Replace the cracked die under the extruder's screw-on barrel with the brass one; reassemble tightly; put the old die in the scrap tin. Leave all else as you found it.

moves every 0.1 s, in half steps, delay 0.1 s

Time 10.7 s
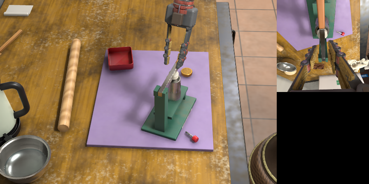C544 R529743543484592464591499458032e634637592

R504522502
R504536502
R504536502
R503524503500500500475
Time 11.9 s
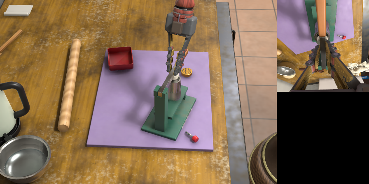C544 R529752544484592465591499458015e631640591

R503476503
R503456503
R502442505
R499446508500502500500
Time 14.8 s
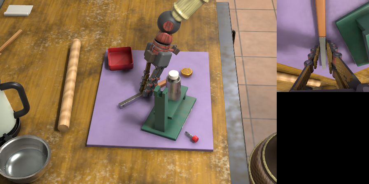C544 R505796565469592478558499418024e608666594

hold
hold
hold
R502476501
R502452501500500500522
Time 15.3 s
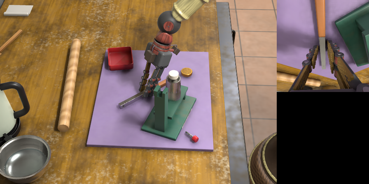C544 R506796565469592478558500418026e609666594

R501422503500504500500
R505404504501508498500
R504392502501510498500
R507392499501510498500
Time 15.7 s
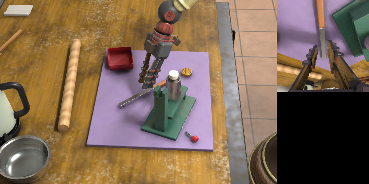C544 R505786565469592478556500417026e613658594

R511392494502512496500
R517394490502512496500
R527398483501512498500
R539408473501512498500
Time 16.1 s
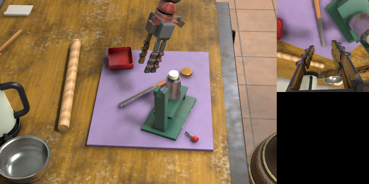C544 R507763564469593482549499413048e622647594

R556432458502510496500
R569458448502510496500
R576484443501510498500
R576496443501510498500
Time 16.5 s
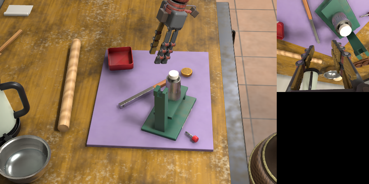C544 R518747556469594486541500409048e633638590

R559510457501508498500
R537512474
R519510491
R507500499499500497500
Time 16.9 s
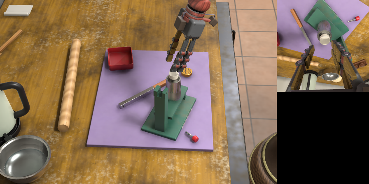C544 R530748546468594488536501407048e640634587

hold
hold
R502514501
R503532499
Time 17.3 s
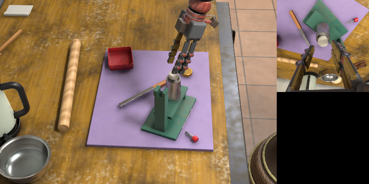C544 R531749546469594488536500407048e640634586

R503540499
R502530501499500502473
R503516503
hold
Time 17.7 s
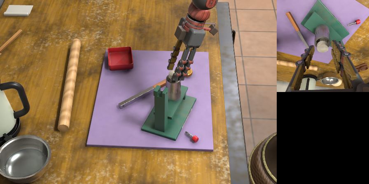C544 R530756545469594488536500407048e637637585

R504496502
hold
hold
hold
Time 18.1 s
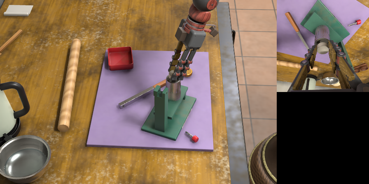C544 R531757545469594488536500407032e637637585

hold
hold
R503474503
R503448503
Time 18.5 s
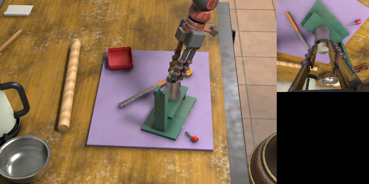C544 R531757545469594488536500407032e637637585

R502420501
R504410502
R505412504
R510426508
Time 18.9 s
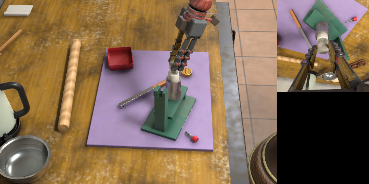C544 R531744545469594488536500407031e642633587

R529458523500502500500
R555486540
R575514553500504500500
R584530559
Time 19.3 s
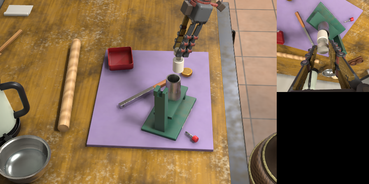C544 R536735549468594488535500406031e650628591

R581552555
R571570549501502498500
R554588537501504498500
R541598528501504498500
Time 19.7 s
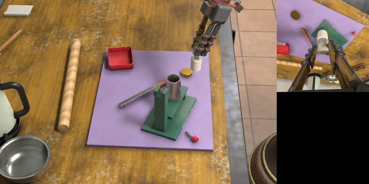C544 R553746561468594488533500406031e660625596

R526604520500504500500
R518602514500504500500
R512588507
R507570503
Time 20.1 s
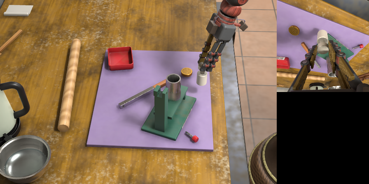C544 R558765564468594489531500405031e653630594

R504542502
R504520502
R503504503
hold
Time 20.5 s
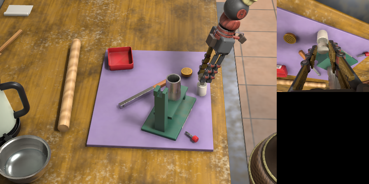C544 R559779565468594490530500405031e647634592

hold
R502498501500502500500
hold
hold
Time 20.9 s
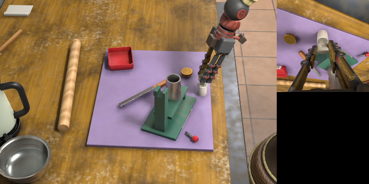C544 R559779565468594490530500404031e647634592

R502498501500500500513
hold
hold
hold
